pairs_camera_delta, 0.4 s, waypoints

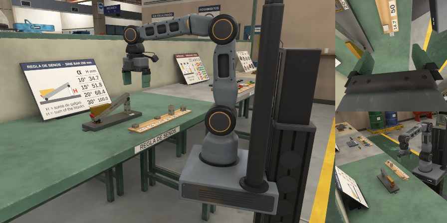R -128 -117 979, 0 96 28, 80 17 -58, 94. Base. Camera 363, 0 -96 -27

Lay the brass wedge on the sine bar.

position x=+6 y=+0 z=-2 rotation rx=-0.5 ry=+0.0 rz=+0.0 | base forward=+0 left=+0 turn_left=+0.0
